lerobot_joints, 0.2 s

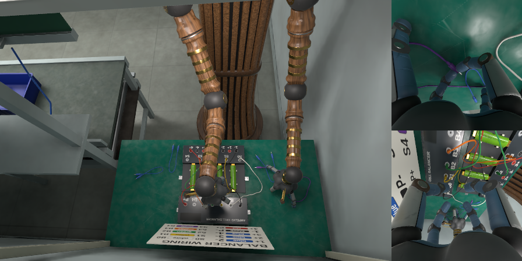R joints -32 40 40 73 -19 -109 -152, 755 -95 264, -7 11 -99, -84 54 12, 56, tips 0 -37 178, 38 0 179, 0 38 179, -38 0 179. L joints 25 20 -33 66 11 -83 125, 668 268 18, 0 0 -100, 49 -87 0, 4, tips 0 11 161, 127 0 171, 0 -13 161, -129 0 170. Torso joints 623. Base. Camera 934 -63 1466, -39 -11 -92, -4 99 -10
{"right_j1.pos": -32.2, "right_j2.pos": 40.4, "right_j3.pos": 39.9, "right_j4.pos": 72.7, "right_j5.pos": -19.1, "right_j6.pos": -108.8, "right_j7.pos": -152.4, "right_grip.pos": 28, "right_thumb_x.pos": 0.0, "right_thumb_y.pos": -37.4, "right_thumb_z.pos": 178.4, "right_index_x.pos": 37.8, "right_index_y.pos": 0.0, "right_index_z.pos": 178.7, "right_middle_x.pos": -0.2, "right_middle_y.pos": 37.8, "right_middle_z.pos": 178.6, "right_ring_x.pos": -37.7, "right_ring_y.pos": -0.4, "right_ring_z.pos": 178.7, "left_j1.pos": 24.8, "left_j2.pos": 20.0, "left_j3.pos": -33.3, "left_j4.pos": 66.3, "left_j5.pos": 10.7, "left_j6.pos": -82.9, "left_j7.pos": 125.2, "left_grip.pos": 2, "left_thumb_x.pos": 0.0, "left_thumb_y.pos": 11.5, "left_thumb_z.pos": 161.2, "left_index_x.pos": 126.6, "left_index_y.pos": 0.1, "left_index_z.pos": 171.3, "left_middle_x.pos": 0.4, "left_middle_y.pos": -12.6, "left_middle_z.pos": 161.0, "left_ring_x.pos": -128.6, "left_ring_y.pos": -0.2, "left_ring_z.pos": 170.3, "t1.pos": 623.3, "forward.pos": 0.0, "left.pos": 0.0, "turn_left.pos": 0.0}

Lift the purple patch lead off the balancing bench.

{"right_j1.pos": -32.2, "right_j2.pos": 40.4, "right_j3.pos": 39.9, "right_j4.pos": 72.8, "right_j5.pos": -19.1, "right_j6.pos": -108.8, "right_j7.pos": -152.4, "right_grip.pos": 29, "right_thumb_x.pos": 0.0, "right_thumb_y.pos": -36.7, "right_thumb_z.pos": 178.7, "right_index_x.pos": 37.9, "right_index_y.pos": 0.0, "right_index_z.pos": 178.6, "right_middle_x.pos": -0.3, "right_middle_y.pos": 37.9, "right_middle_z.pos": 178.6, "right_ring_x.pos": -37.9, "right_ring_y.pos": -0.4, "right_ring_z.pos": 178.6, "left_j1.pos": 25.2, "left_j2.pos": 19.6, "left_j3.pos": -33.0, "left_j4.pos": 69.4, "left_j5.pos": 10.3, "left_j6.pos": -85.7, "left_j7.pos": 125.2, "left_grip.pos": 0, "left_thumb_x.pos": 0.0, "left_thumb_y.pos": 1.5, "left_thumb_z.pos": 153.1, "left_index_x.pos": 117.6, "left_index_y.pos": 0.1, "left_index_z.pos": 175.3, "left_middle_x.pos": 0.3, "left_middle_y.pos": 4.0, "left_middle_z.pos": 148.0, "left_ring_x.pos": -120.6, "left_ring_y.pos": -0.2, "left_ring_z.pos": 175.3, "t1.pos": 623.4, "forward.pos": 0.0, "left.pos": 0.0, "turn_left.pos": 0.0}
